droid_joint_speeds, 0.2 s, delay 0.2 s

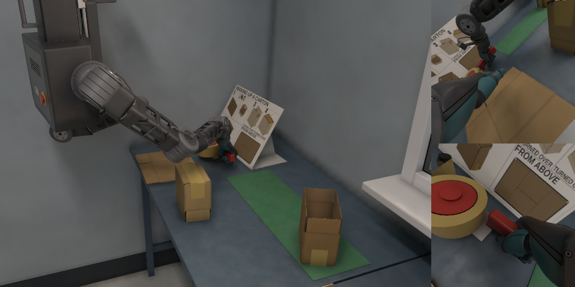R joints 43 12 -54 62 30 -69 38, 600 -70 808, -32 3 -95, 95 4 -32, 0, tips 38 76 97, 20 40 77, 5 35 67, -9 30 65. L joints -5 15 -33 126 4 -84 11, 366 58 889, -11 5 -99, -89 45 12, 30, tips 55 -104 75, 26 -144 97, 4 -153 102, -18 -145 98. Torso joints 430. Base. Camera -323 -1402 1652, 51 76 -41, 83 -55 1

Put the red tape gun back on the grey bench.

[-0.04, 0.05, -0.03, 0.12, -0.15, 0.07, 0.10, 1.00, 0.005, -0.020, 0.014, 0.000, 0.012, 0.014, 0.000, 0.009, 0.012, -0.003, 0.005, 0.007, 0.00, 0.00, 0.01, 0.00, 0.00, 0.00, 0.00, 0.69, 0.000, 0.000, 0.000, 0.000, 0.000, 0.000, 0.000, 0.000, 0.000, 0.000, 0.000, 0.000, 0.000, 0.000, 0.000, 0.00]
